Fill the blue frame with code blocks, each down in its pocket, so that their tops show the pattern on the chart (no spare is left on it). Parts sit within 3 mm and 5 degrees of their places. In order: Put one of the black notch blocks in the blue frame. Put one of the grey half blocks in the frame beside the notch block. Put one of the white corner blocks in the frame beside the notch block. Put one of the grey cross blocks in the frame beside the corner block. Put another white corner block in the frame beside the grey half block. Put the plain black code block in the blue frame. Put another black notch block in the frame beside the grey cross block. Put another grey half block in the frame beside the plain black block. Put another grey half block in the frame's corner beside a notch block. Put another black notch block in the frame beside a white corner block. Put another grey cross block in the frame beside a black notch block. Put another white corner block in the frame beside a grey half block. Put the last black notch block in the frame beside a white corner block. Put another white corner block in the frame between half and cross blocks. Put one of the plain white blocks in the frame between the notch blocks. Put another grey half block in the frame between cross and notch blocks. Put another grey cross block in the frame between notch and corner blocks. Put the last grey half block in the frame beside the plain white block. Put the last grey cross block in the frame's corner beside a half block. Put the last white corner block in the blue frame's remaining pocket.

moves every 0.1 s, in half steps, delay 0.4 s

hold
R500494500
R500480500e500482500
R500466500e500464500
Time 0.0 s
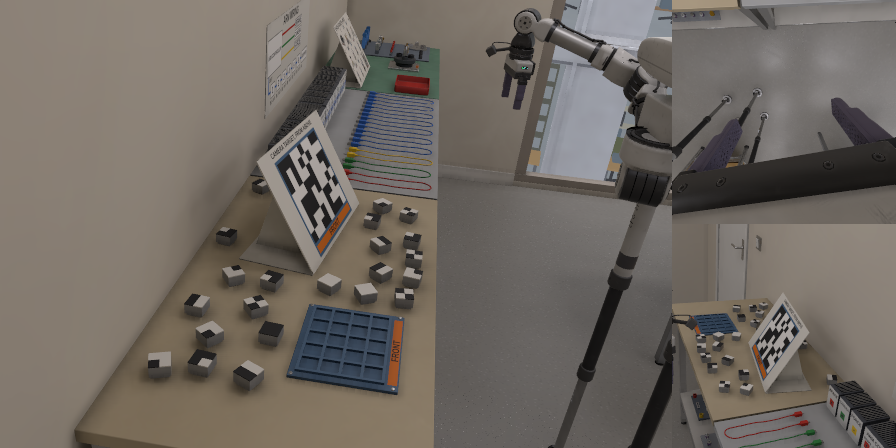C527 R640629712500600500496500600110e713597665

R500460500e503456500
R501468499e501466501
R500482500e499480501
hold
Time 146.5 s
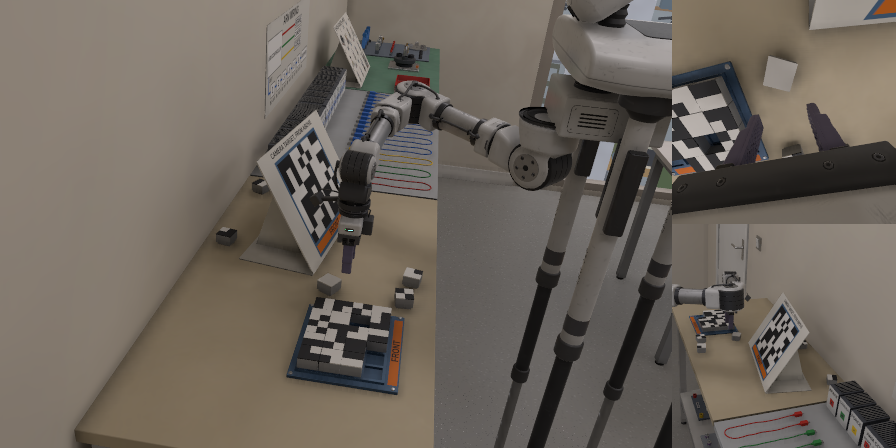C527 R521682557499600500515500599055e557611640

B500464500
B501467500
B501471500
B501474500
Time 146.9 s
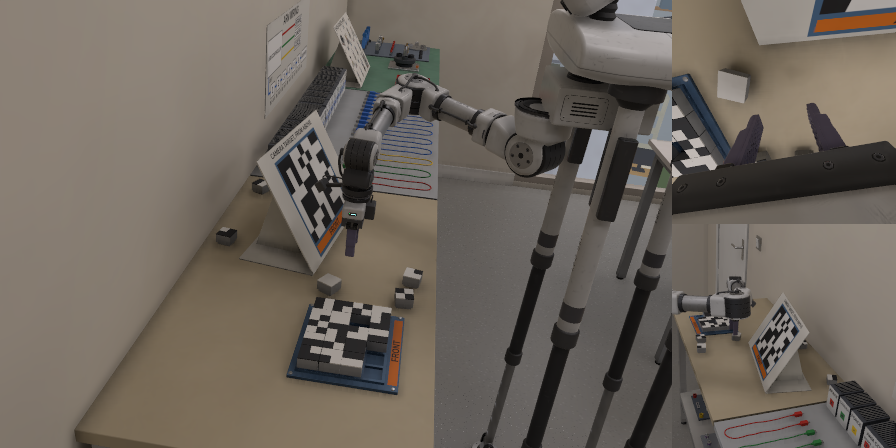C527 R523682575499600500515500599055e559611658

B500478500
B500482500
B500487500
B500491500
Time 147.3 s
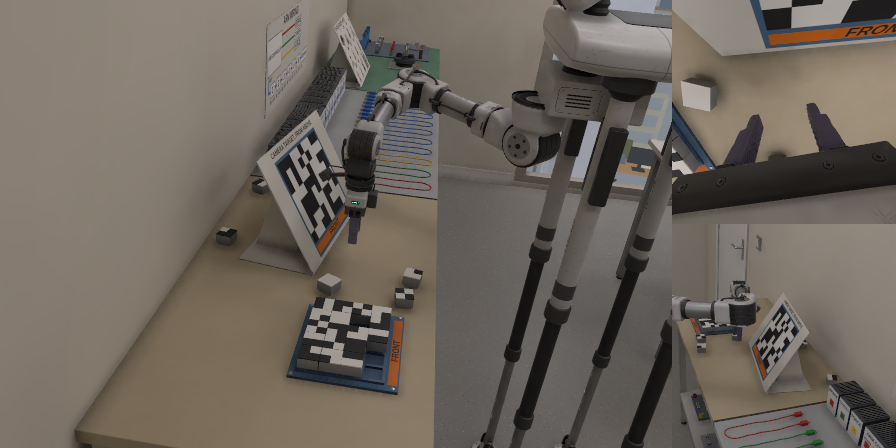C527 R525682589499600500515500599055e560611672

hold
hold
hold
hold
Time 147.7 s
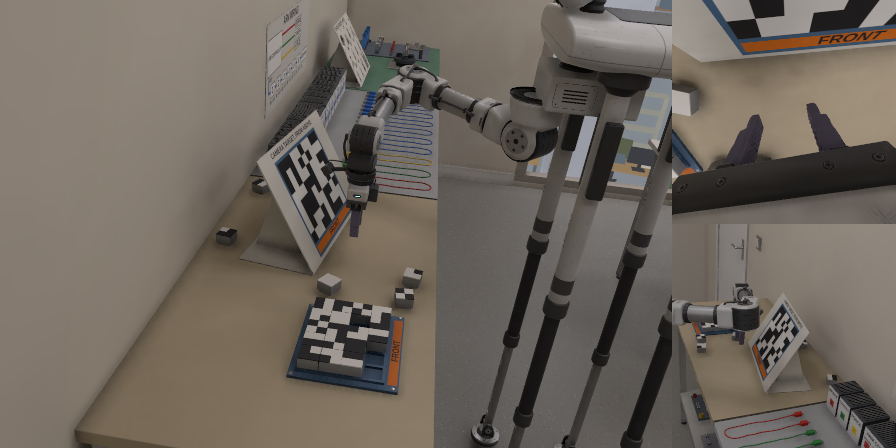C527 R526682596499600500515500599055e561611679

hold
R505490524500494503516
R510482551500488506500
R517472587500482508500e577482567
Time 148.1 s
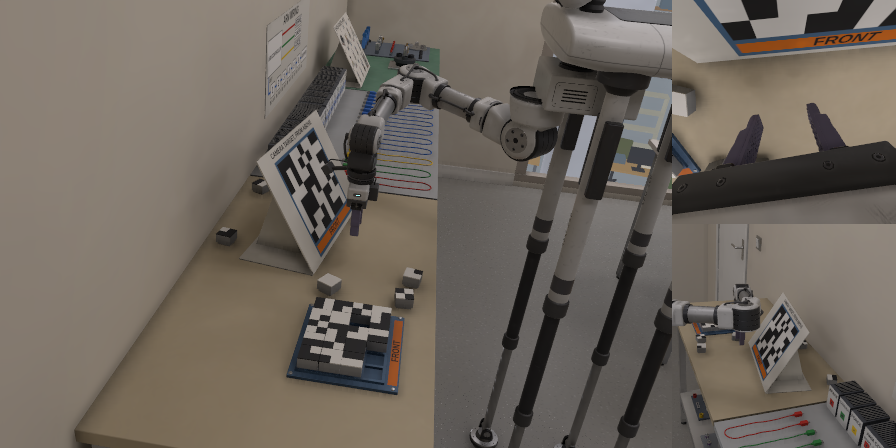C527 R526682597499600500515500599055e562611680

R520468614500476511500e608478581
R519462627500472511500e630482586
R517462628500468511500e637492576
R512464628499466513500e645500564
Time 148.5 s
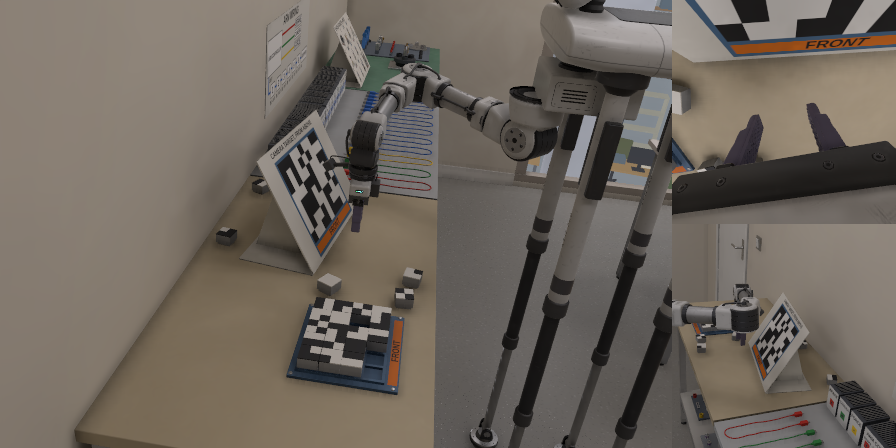C527 R527680602497600500511500599055e566610684

R507466630498464514500e646512552
R502470630496460516500e639526539
R496472630495458517500e631536527
R488476631492458517500e611544516
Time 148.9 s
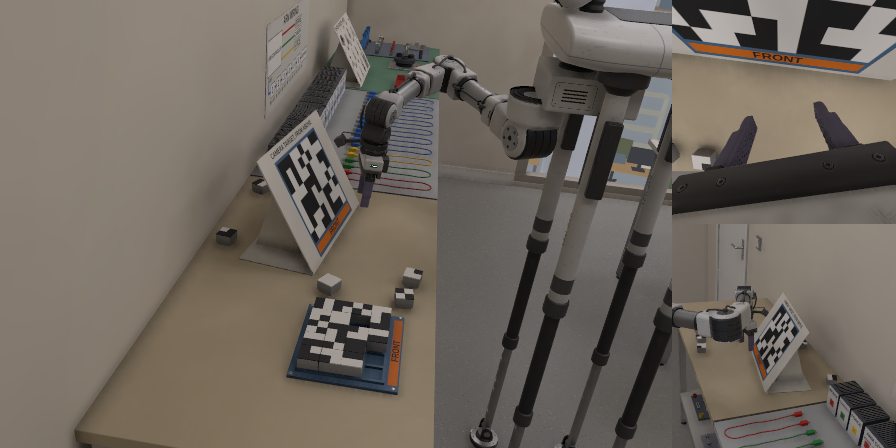C527 R531673626489599499492500600071e591607700

R480476629491456519500e584550507
R465482626488454519500e547554503
R448488621487452520500e508552500
R427498607485448519500
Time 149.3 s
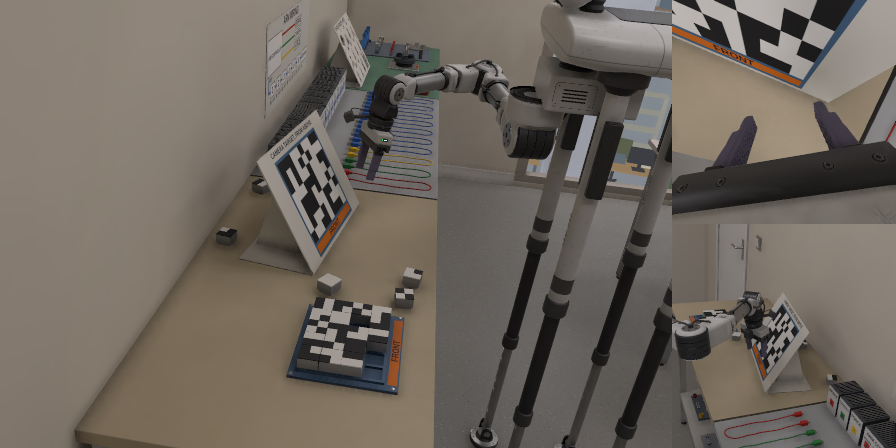C527 R532666653479597492465500594071e619612708

R408506592486446517500
R393516570486448515500e381530487
R384522554486454512500e361514477
R375528531489468509500e354510463
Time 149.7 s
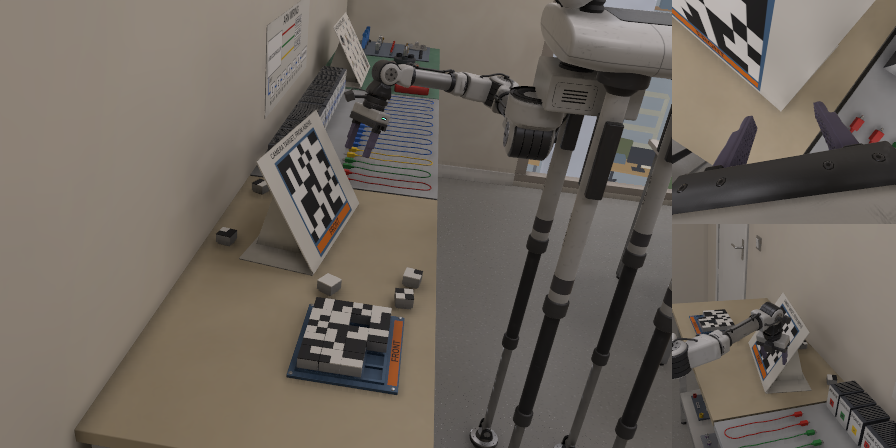C527 R525662680471593476438501578071e630623709

R369534514492486509500e357506451
R369540490495512506500e387508452
R376544475496534504500e422512460
R387546460500552503500
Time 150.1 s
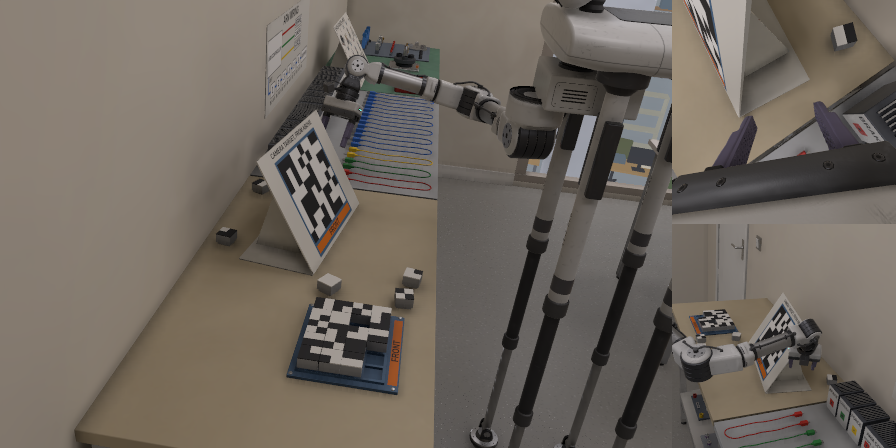C527 R506665696475586456414501551071e609629707

R398544454501560501500
R412540448503564500500
R425538449501560499500
R446528458500544500500
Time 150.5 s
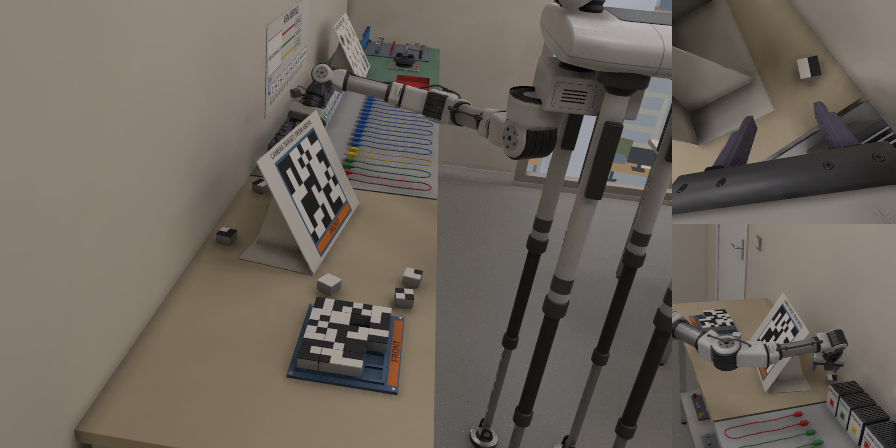C527 R481674696470582452416501554071e585631698

R468516470501526501500
R485506484501512501500
R494500492
hold
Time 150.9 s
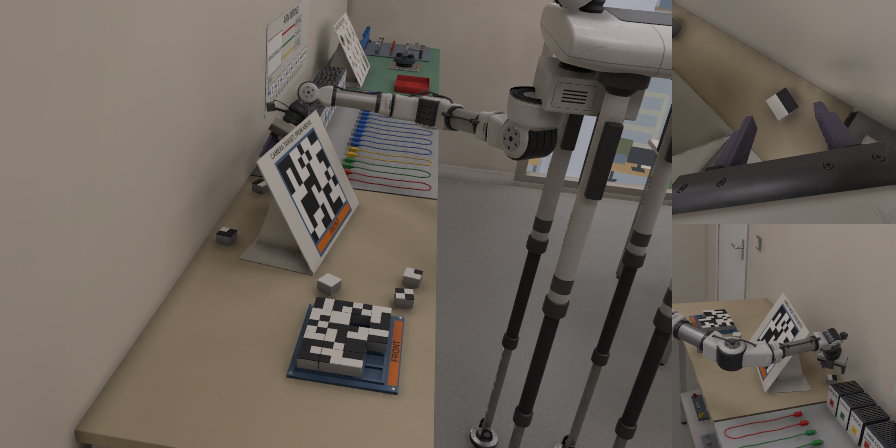C527 R463682688454583469445501584071e580635695

hold
hold
hold
hold
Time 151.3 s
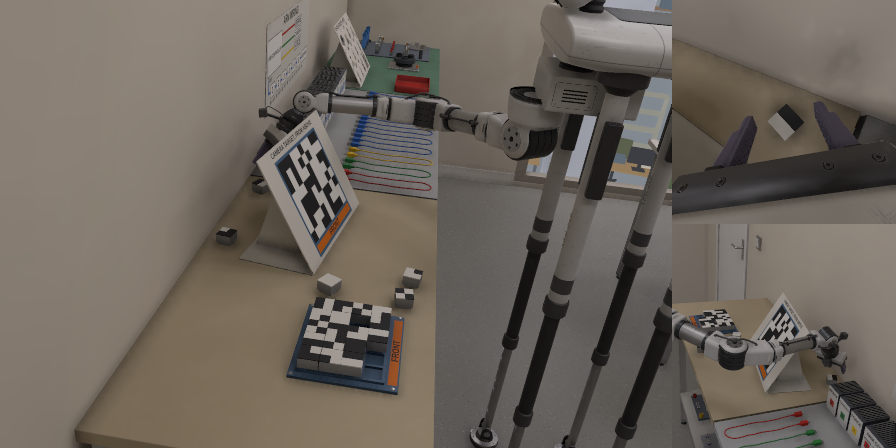C527 R458685684450583475456500590071e578635694

hold
R500494500e499488501
R500486500
R500482500
R501484499
R500488500
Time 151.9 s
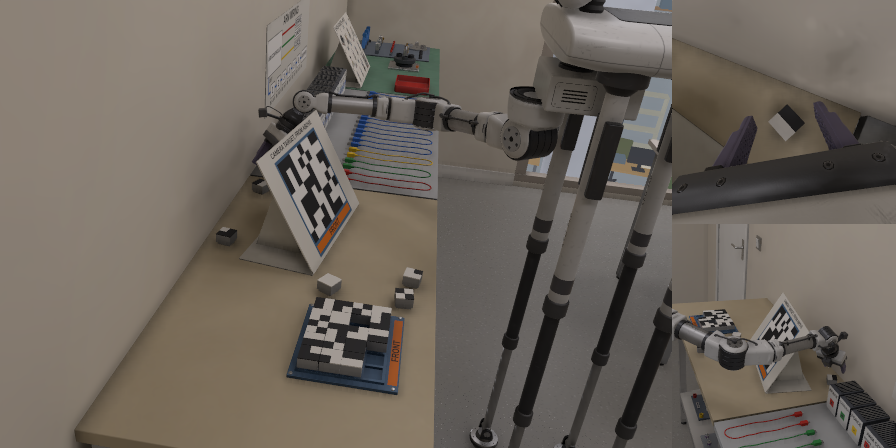C527 R458684684450583475455500590071e578635694

hold
R500500500
hold
hold
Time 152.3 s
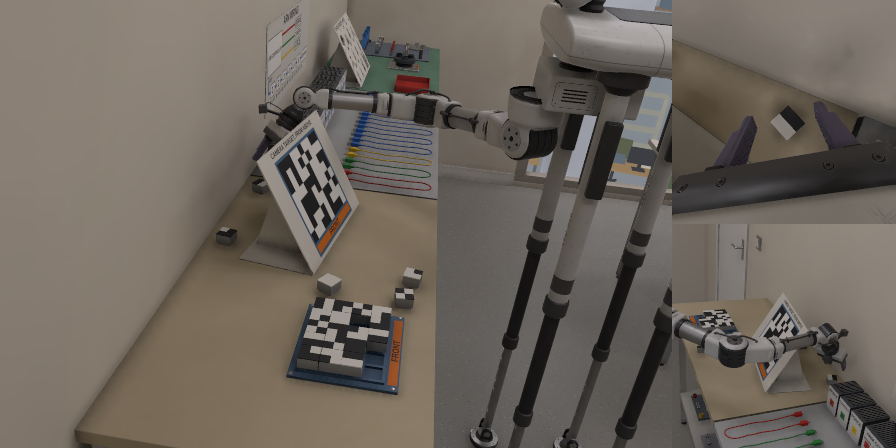C527 R458681684450583475455500589071e578633694

hold
R503500500 B501500500
R510500498 B504500500
R515500498 B508500500
R520502496 B511500500
R521502495 B512500500
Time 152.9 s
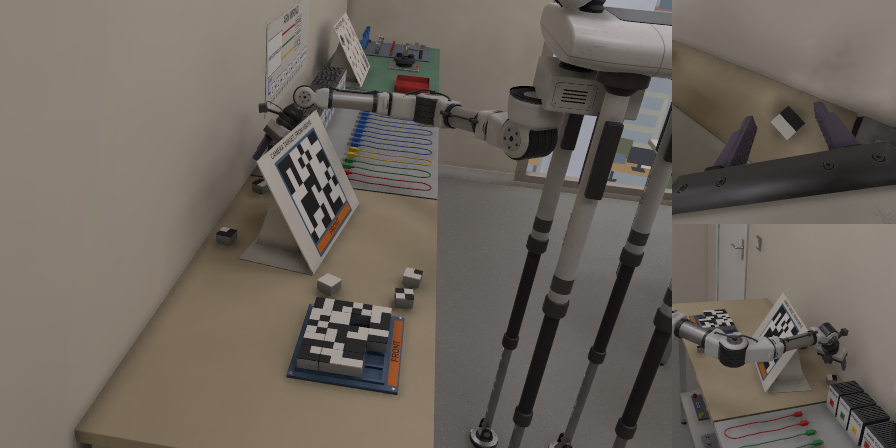C527 R458681684450583475455500590071e578633694

R520502496 B510499500
R514500497 B507499500
R508500500
hold
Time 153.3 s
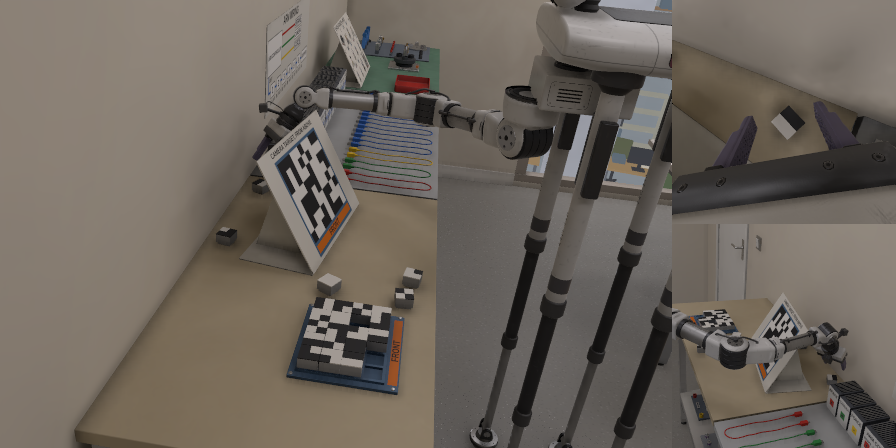C527 R458681683450583475455500590071e579633696

hold
hold
hold
R499496513501508499489
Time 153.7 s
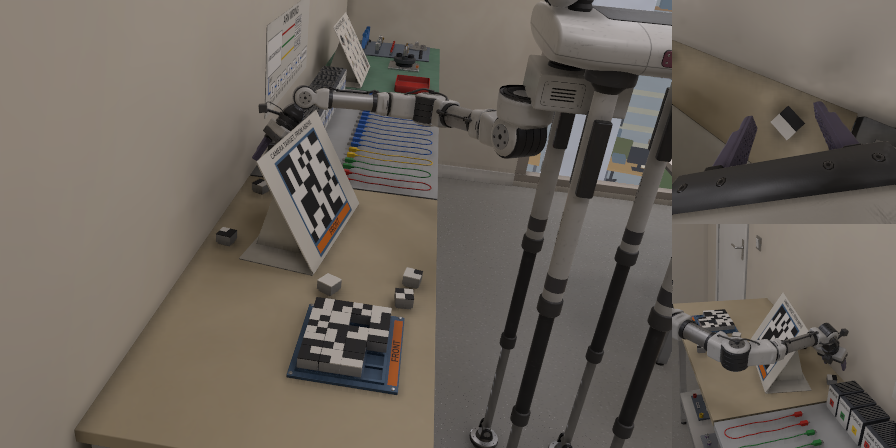C527 R458681684450583475455500590071e579634698

R498492528503518494500
R499494542505534483500
R502500548507550471500
R506502544509560464500
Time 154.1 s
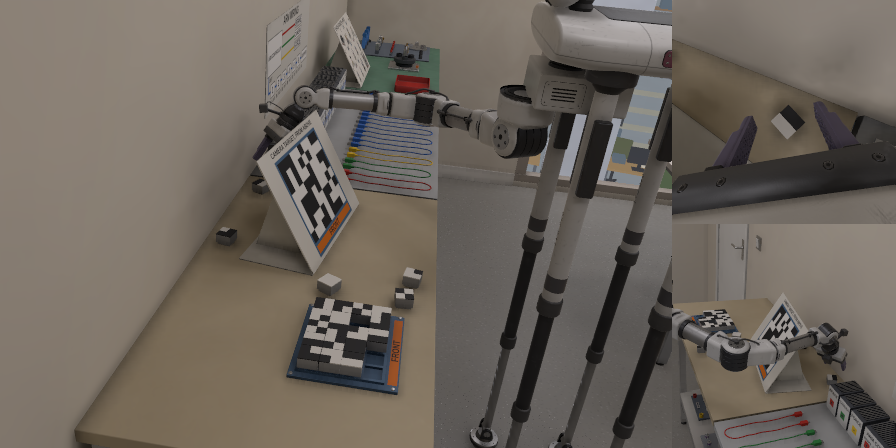C527 R458681684450583475456500590071e579634698

R512502534506562462500e446448466
R521502525501562460500e445458462
R526502519496564463500e451468462
R533504514493566469500
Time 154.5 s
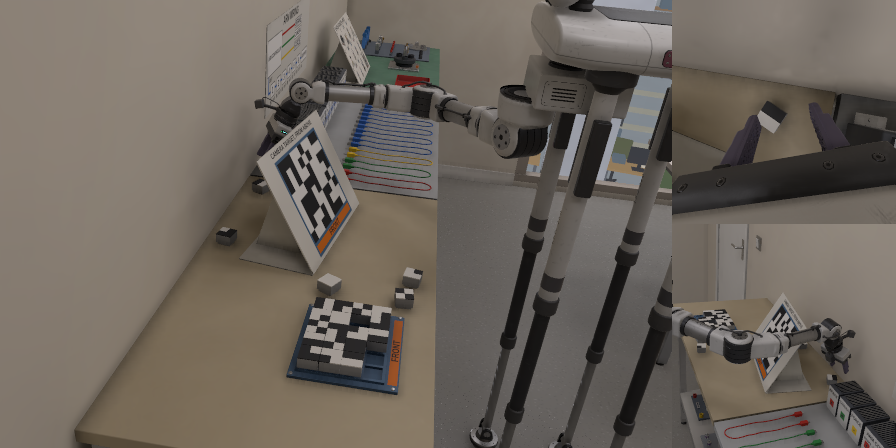C527 R459680692457590491482501598060e576628697

R539502511492568473500
R541502506491568478500
R540502499489568482500
R535504492487572485500
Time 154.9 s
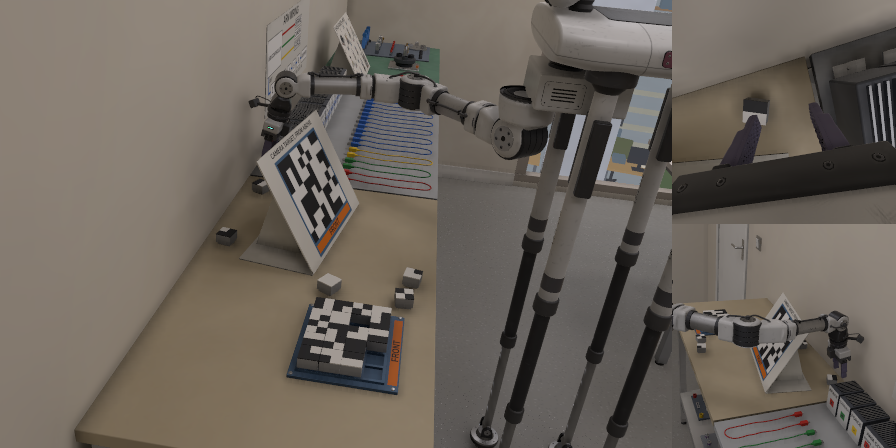C527 R463681697482598504527501596060e565620691

R534504488485576486500e506502505
R530506479480584487500e510504510
R524508468474588490500e512512514
R508514459467594491500e520528513
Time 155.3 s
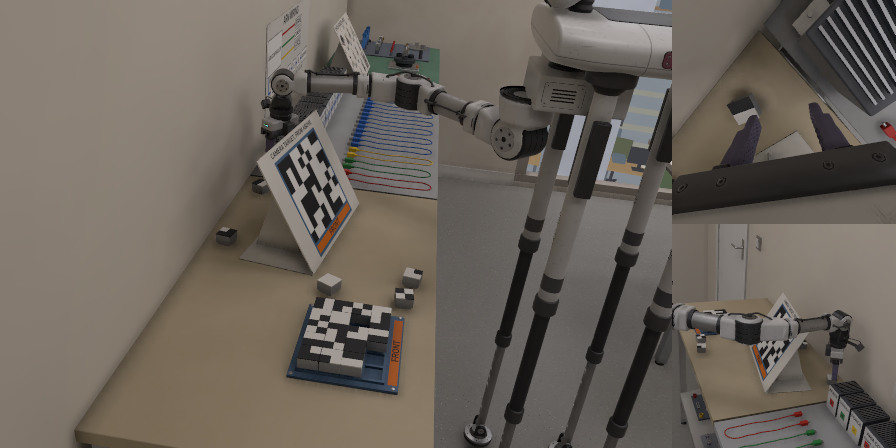C527 R471681698498600502569500573060e563619688

R490514452462596497500e520536516
R466514454463598501500e520536513
R445514462469596507500e514532508
R431508474478570506500
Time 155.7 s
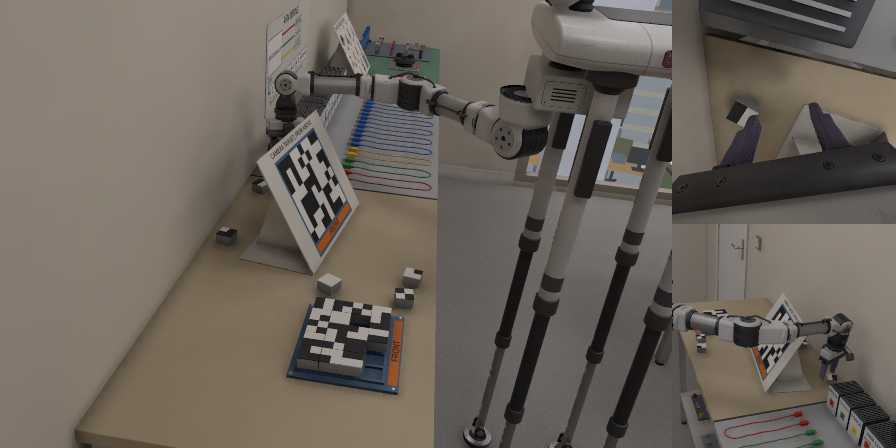C527 R477683693503599486598500521060e565620690

R432504485487540505500
R447502492496514504500
R469500495500500503500
R487498502
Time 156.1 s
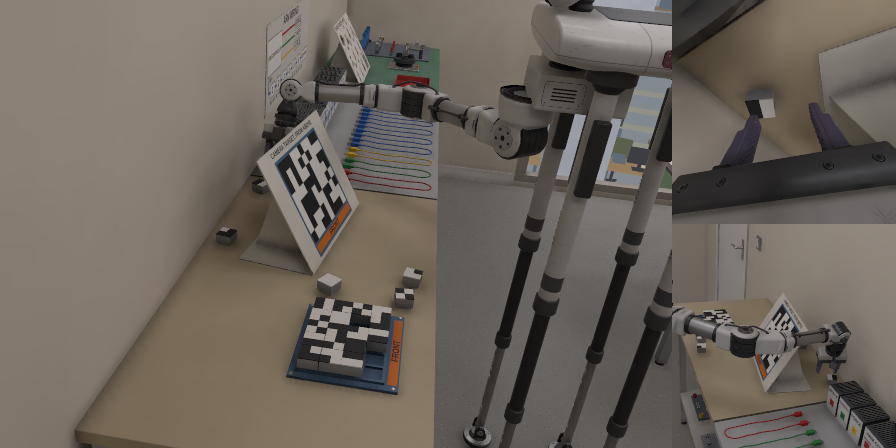C527 R469686684484593467589500455060e568627693

R496498502
hold
hold
R500528500
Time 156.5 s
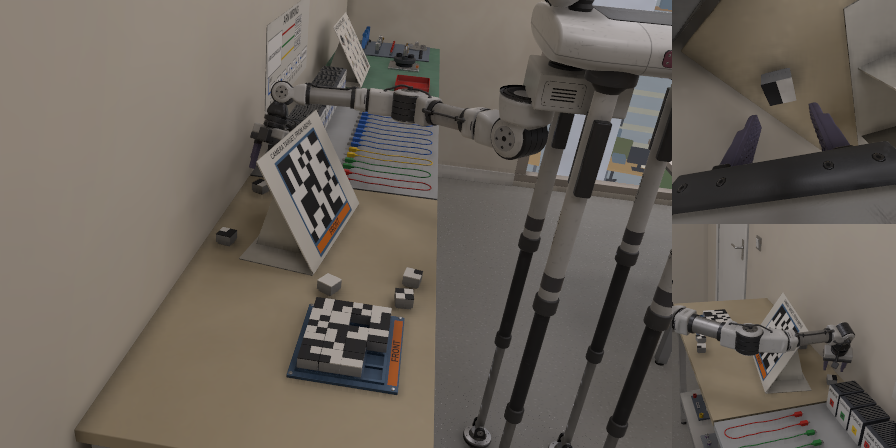C527 R460686683479591465585500447060e562629687

R500552500
R500564500
R499554501500500500460
R500536500500500500460
R501516501500500500460
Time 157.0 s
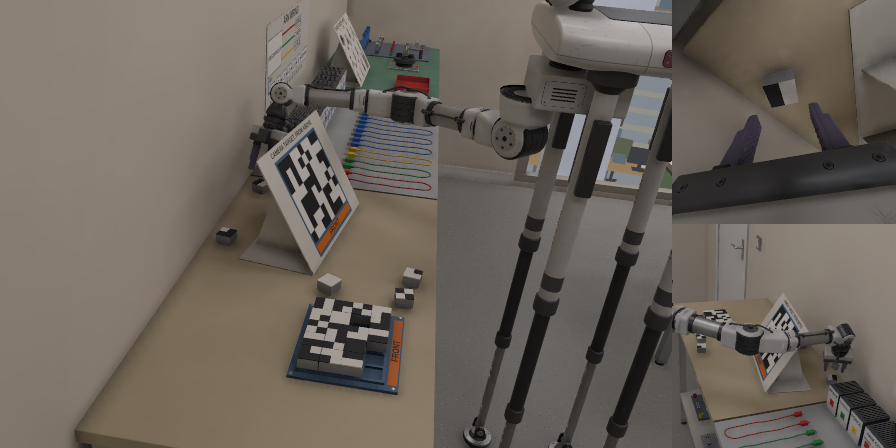C527 R460689683479591465585500448060e561630686

R500504500
R500502500500500500460
R500500500500500500490
R500500500500500500490
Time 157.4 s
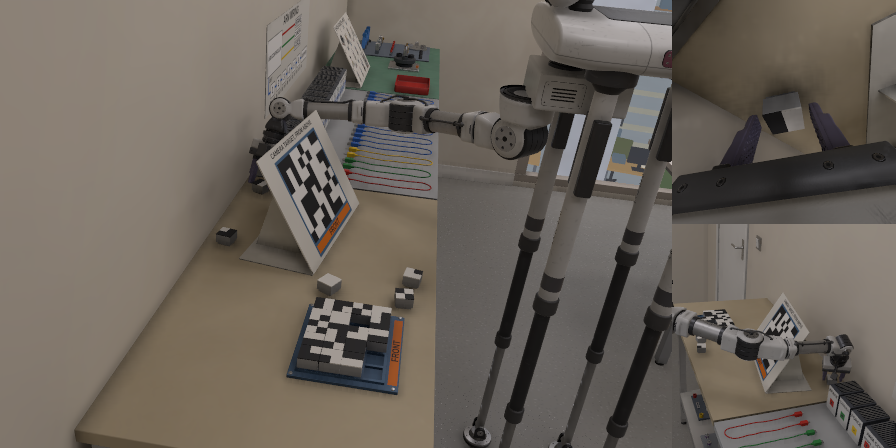C527 R459699683479591465585500448053e560635684

R500500500500500500490
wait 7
R499498501
R500496503
hold
hold
hold
R501484499
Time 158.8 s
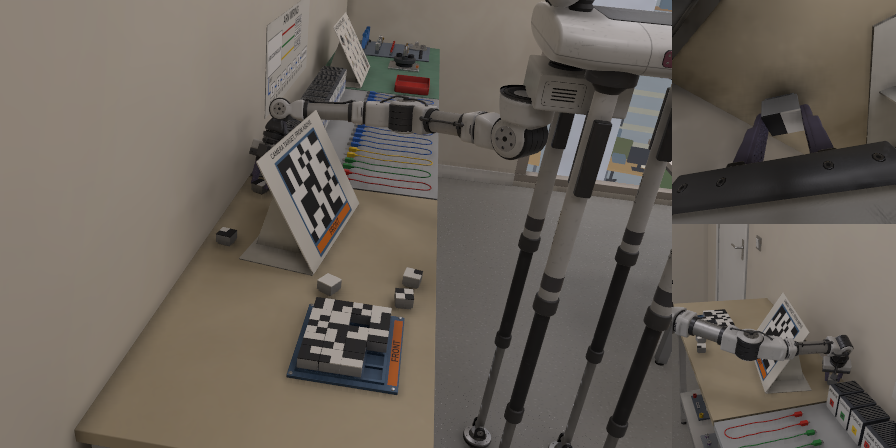C527 R459699683479591465585500448040e560636684

R503474500500502500500
R511462502499506501500
R524458503496510502500
R543448513493502504500
R562440522492488506500
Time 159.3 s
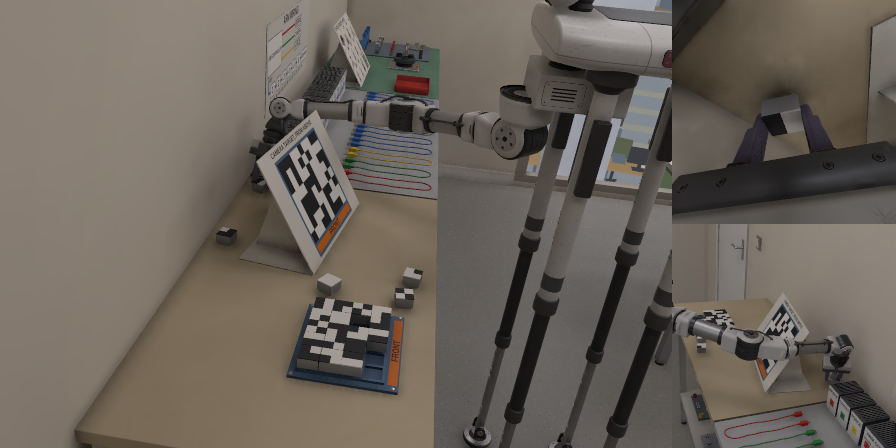C527 R460698683479591465585500448040e560635685

R579430533490474505500e562480545
R592422536489464503500e559474539
R605422537489462503500e566474540
R616428531492466503500
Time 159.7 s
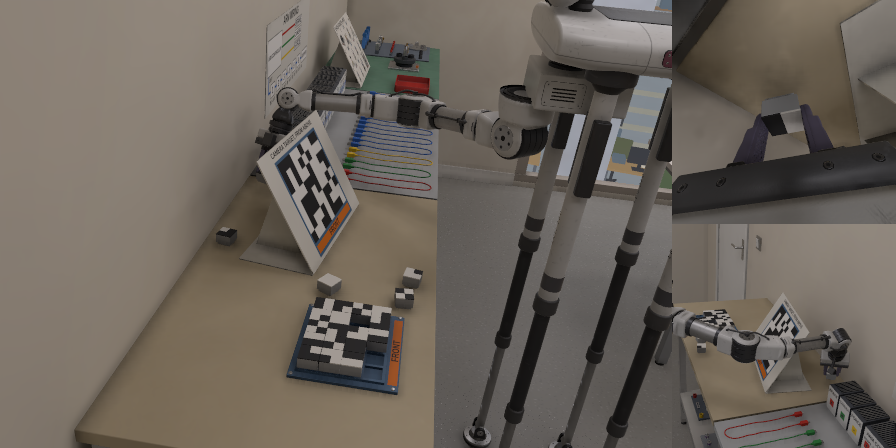C527 R464689684476590464583500444040e568633692

R627438522494478500500
R633444510496488499500e617492538
R637454491e630494534
R635462473499500499500e632500522
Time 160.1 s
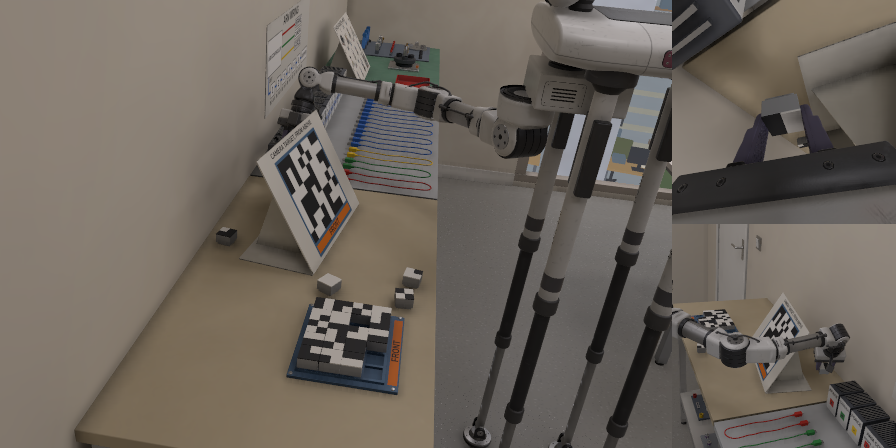C527 R482674691481587454593501463040e582629701

R625474445499496499500e616506513
R609480418499486499500
R587498392497476497500
R564504376497470497500
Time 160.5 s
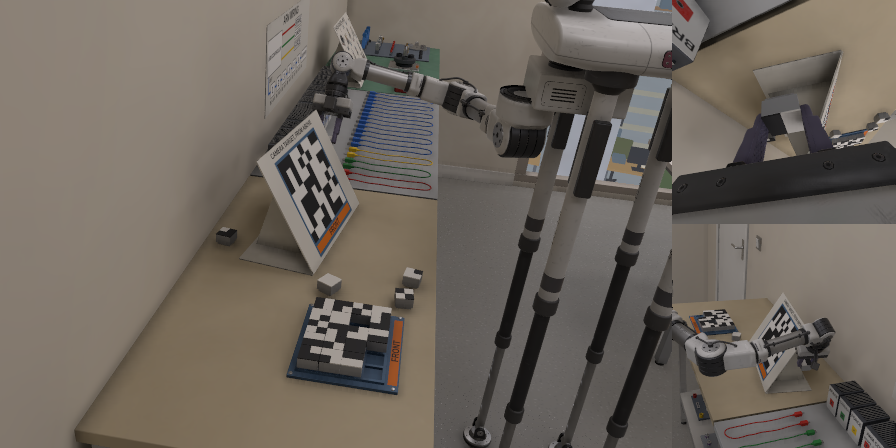C527 R508662693485586450596501472040e605627708

R542512364500466497500e487510499
R528518359501464499500e462502500
R516524359503464500500
R509530358503466500500
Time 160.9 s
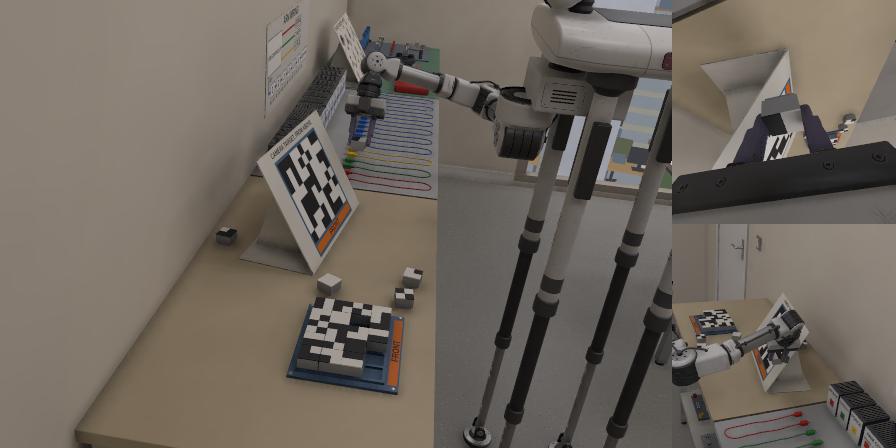C527 R530658678488586450598501479040e625629710

R504530358503468500500
R501534358503468500500
R495536361504470501500e382500472
R492540362504470501500e374498459
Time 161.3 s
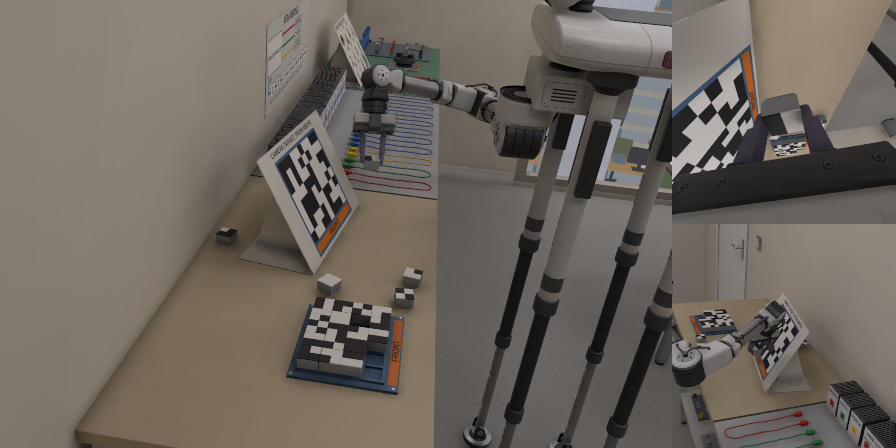C527 R537661650501586450600500503040e619630710

R490544365506470503500e369502447
R485550366504472504500e369510432
R481556368504474504500e373512420
R481560370504474504500
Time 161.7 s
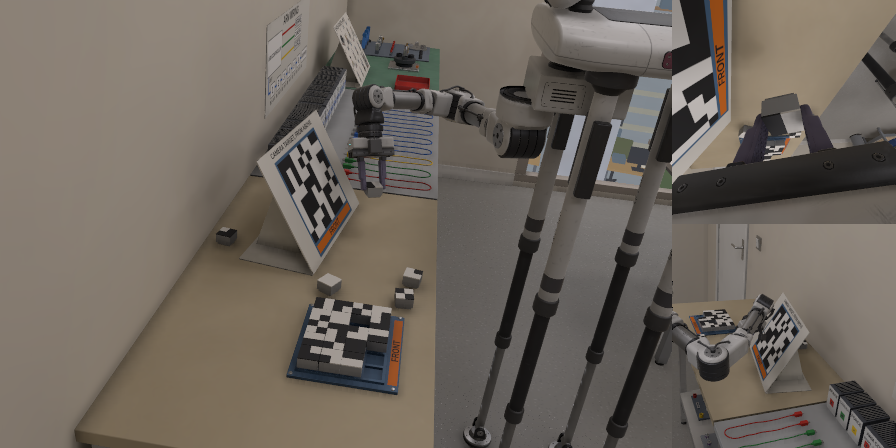C527 R536668621512588454597500525040e597632706

R482564382504476504500
R482564396503478503500
R486554424503484503500
R491540451500488503500e466512454
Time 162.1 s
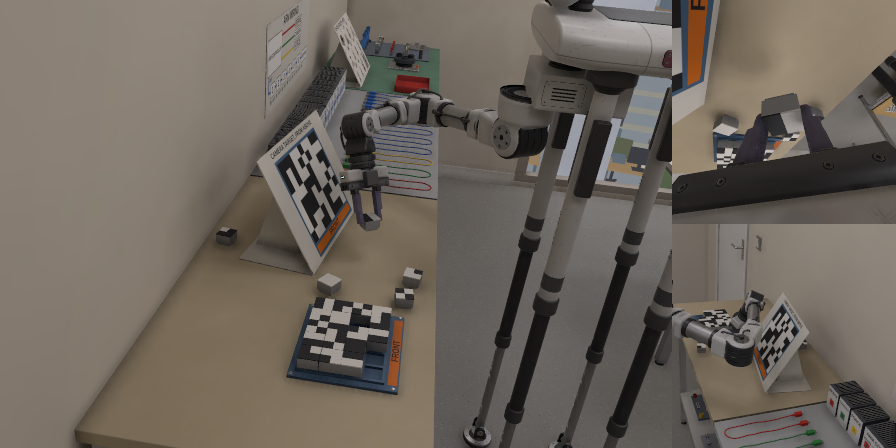C527 R534678594520590461590500544040e570633693

R494520478
hold
R499500499
hold
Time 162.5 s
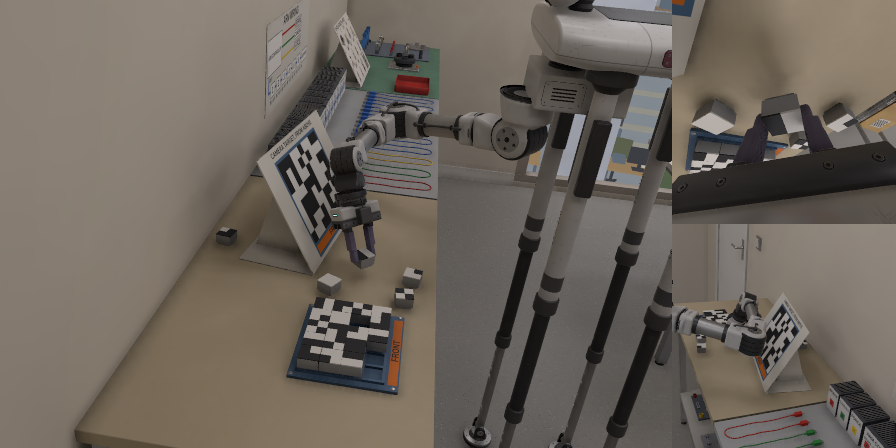C527 R531691573524591467582499558040e552638675

hold
hold
R499502501
R499504501
hold
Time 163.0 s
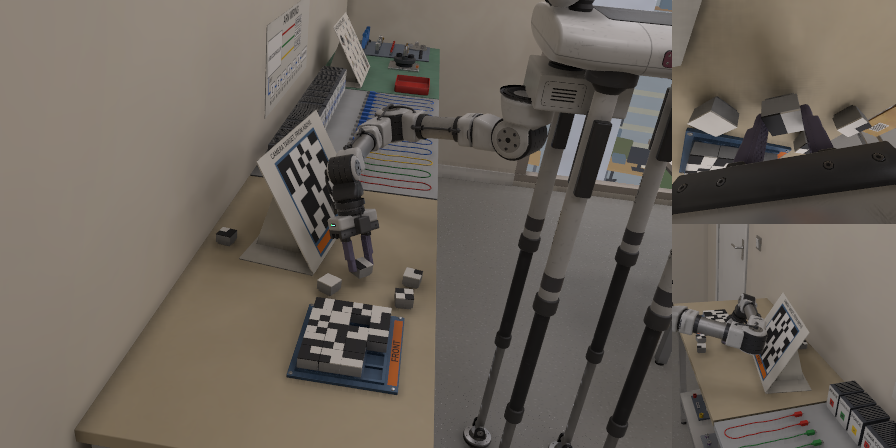C527 R530693570524591467580500560040e550638673

R500502500
hold
hold
R500516500
R499526499
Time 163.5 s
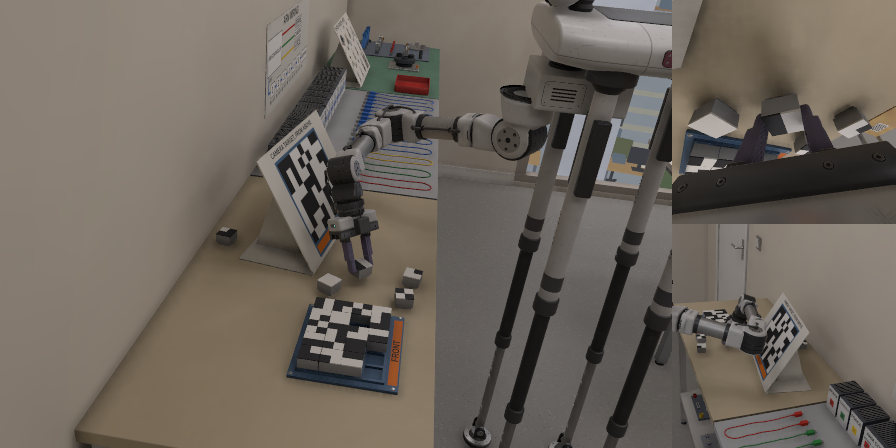C527 R530694570524591467580500560040e550638673

R499524499
R499514499500500500520
R500506500
hold
hold
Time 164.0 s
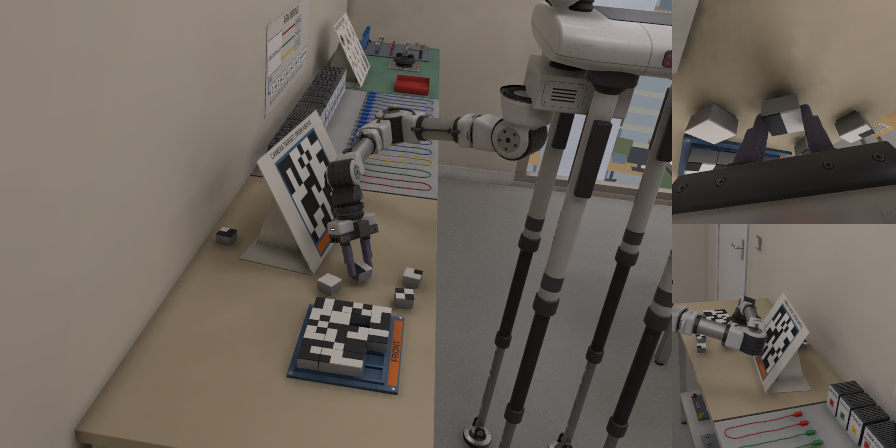C527 R530697570524591467580500560040e550640673

hold
hold
hold
hold
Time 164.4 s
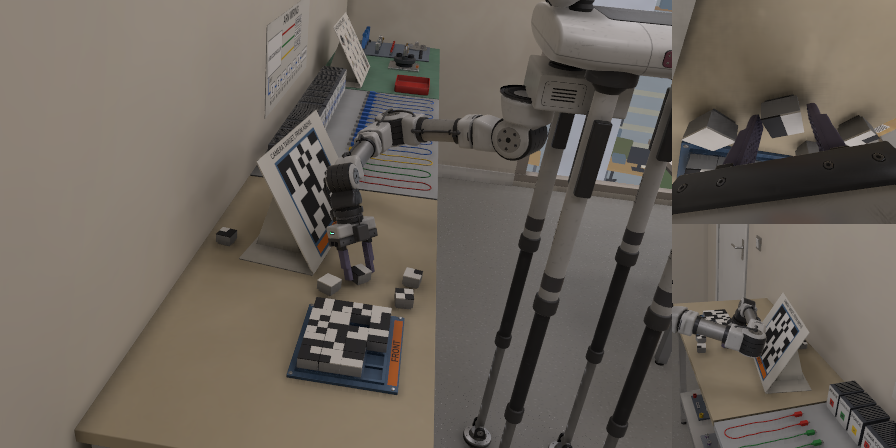C527 R530699569524591467580500560060e551641672

R500496500
hold
R500496500
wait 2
R500474500
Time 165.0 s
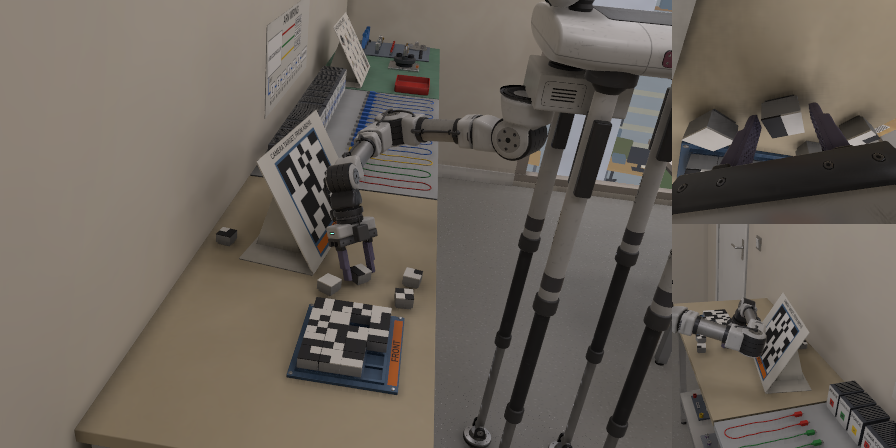C527 R530698569524591467580500560060e551641672

R500452500506500503500
R500444503528500520500
R500452503548500537500
R499466501549500538500
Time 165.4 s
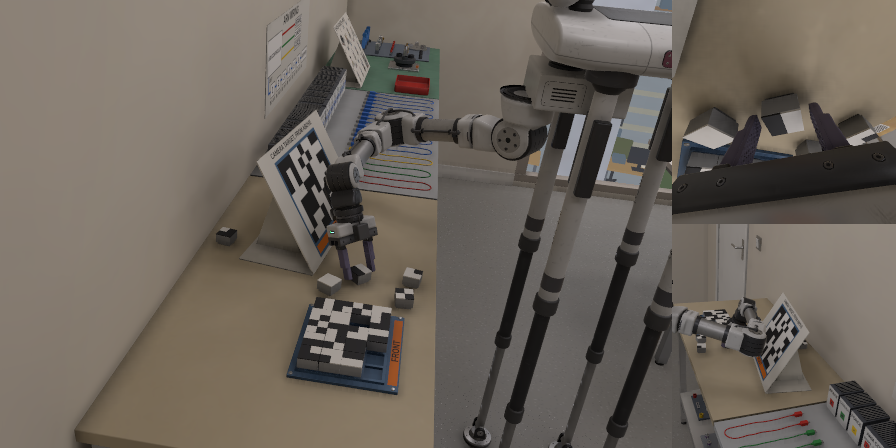C527 R530698569524591467580500560060e550641672

R496484502535500527500
R497498503517500514500e483462468
hold
hold
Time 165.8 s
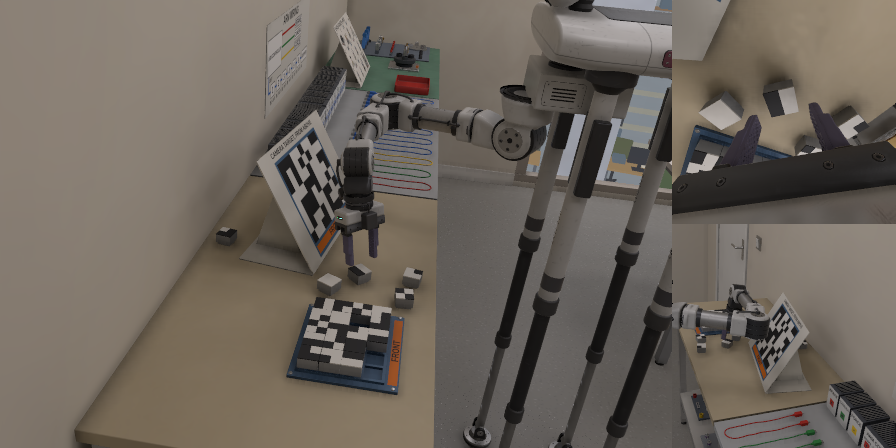C527 R529687570508599488580500560060e545628667

R501500499500500500500
hold
R500500500
hold
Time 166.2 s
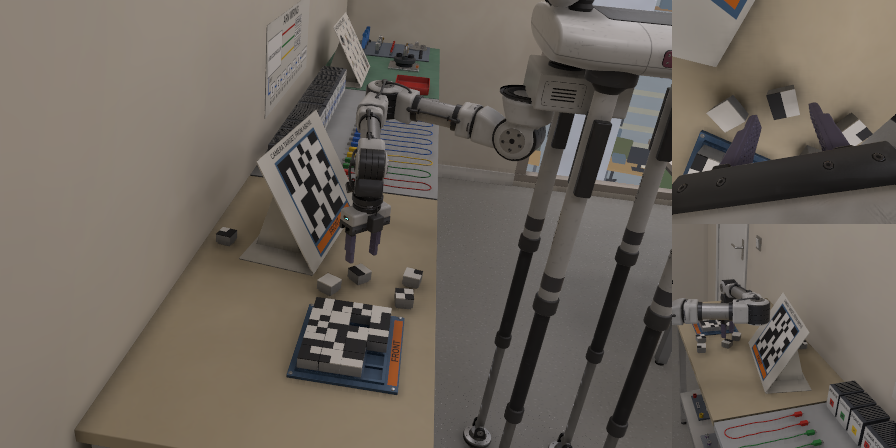C527 R529686570500600500580500560060e540618660

hold
R500502500
R500504500
R500504500
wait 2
R500526500
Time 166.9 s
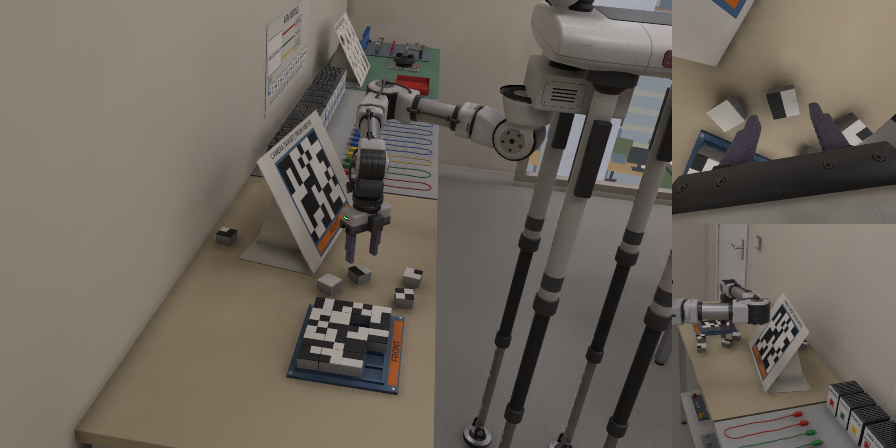C527 R529686570500600500580500560060e540618660

R499546499
R499546499
R500528500
R500516500
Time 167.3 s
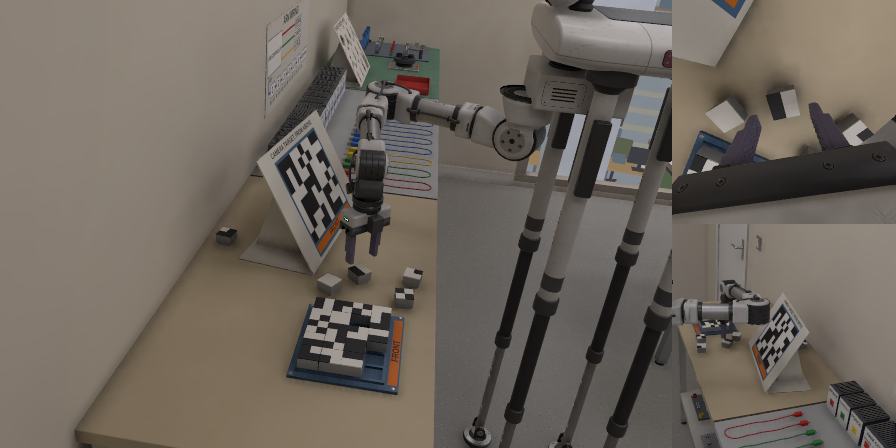C527 R529687570500600500580500560060e540618660

R500508500
R500504500
R500502500
R500500500501500499460
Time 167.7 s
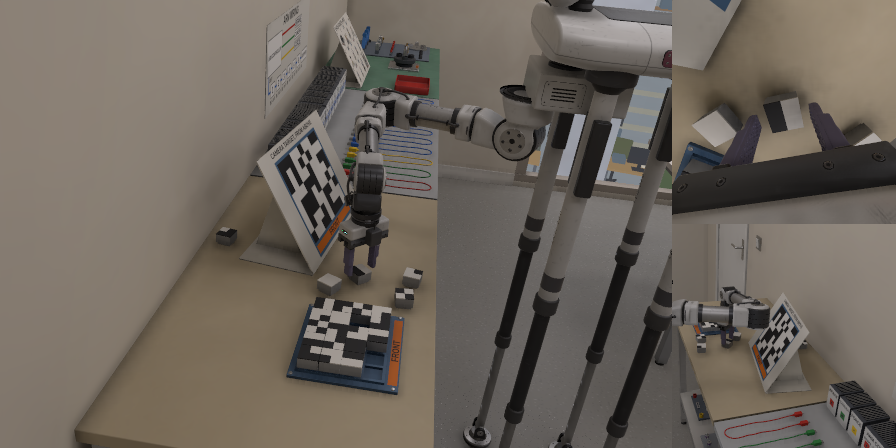C527 R529695570500600500580500560060e540623659

R500500500501500499460
R500500500500500500460
hold
R500500500500500500460
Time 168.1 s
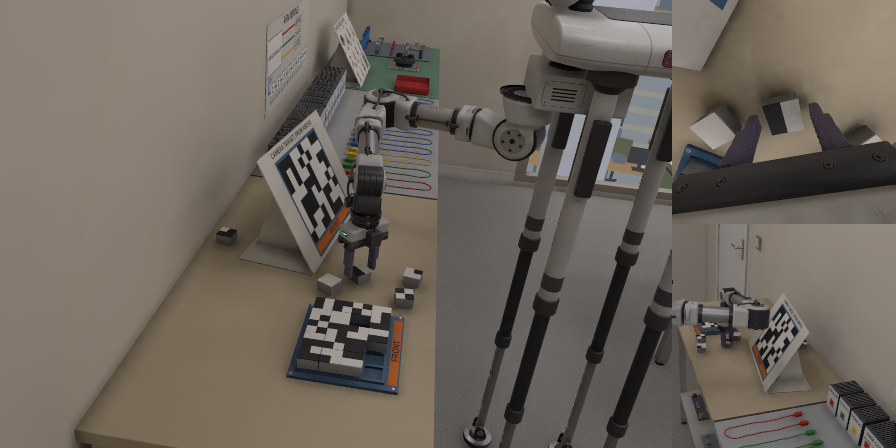C527 R529696570500600500580500560060e540623659

R500500500500500500460
hold
hold
hold
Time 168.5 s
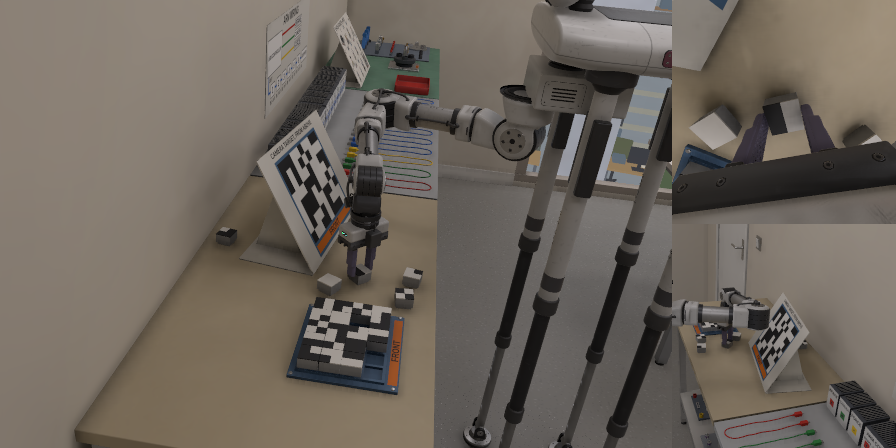C527 R529696570500600500580500560040e540623659

hold
hold
hold
R500498500
R500496500
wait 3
R500470497500496500500
R498446490500486500500
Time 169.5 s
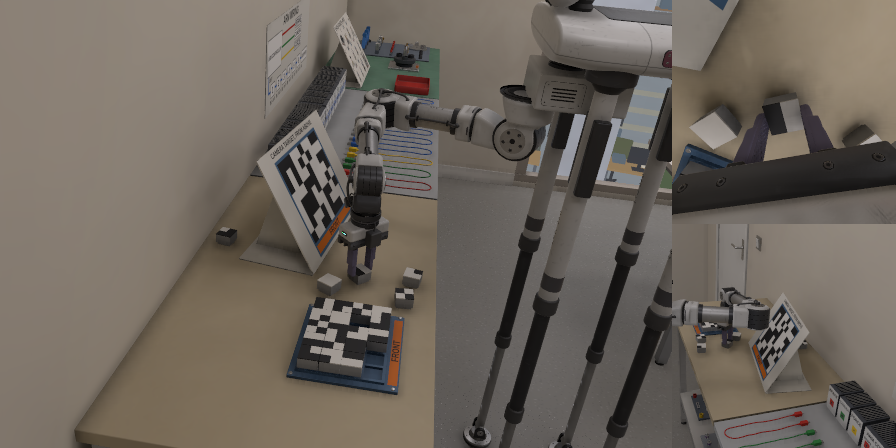C527 R529695570500600500580500560040e540623659

R499438463500454500500
R498448438500420500500e475472441
R497462421500400500500e472478425
R497474418499394499500e475488422
R499482417499394499500e479498423
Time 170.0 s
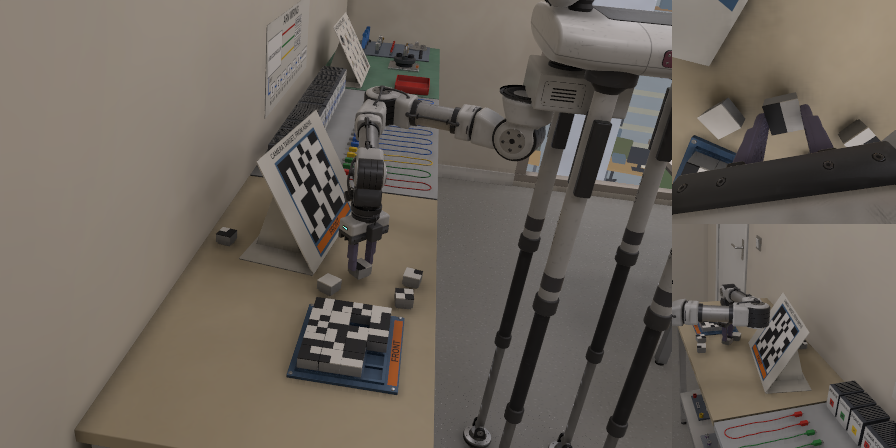C527 R529690569500600500578500563040e540621659

R496486417499394499500e482500417
R496492417500392500500e486500418
R497494418500392500500e489502418
R497498418497392500500e493504420
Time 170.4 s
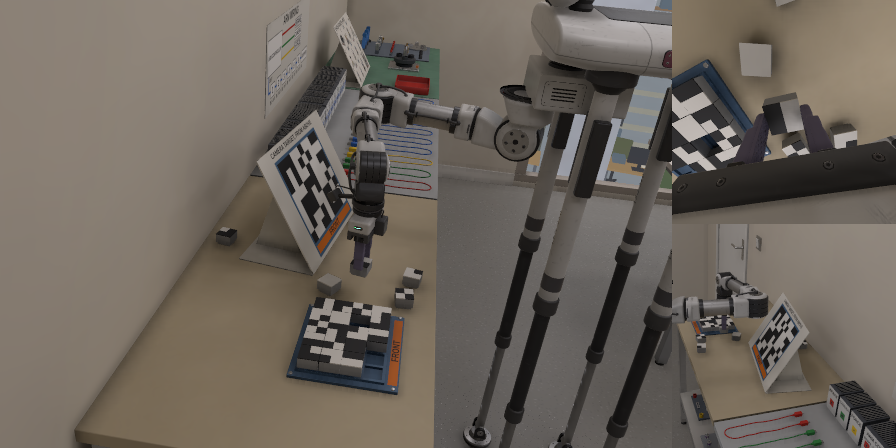C527 R528682555500600500525500597040e535617645

R497498418497394500500e497506421
R497504421497400500500e500508424
R498508429499408501500e503508429
R497514448500430500500e505506447
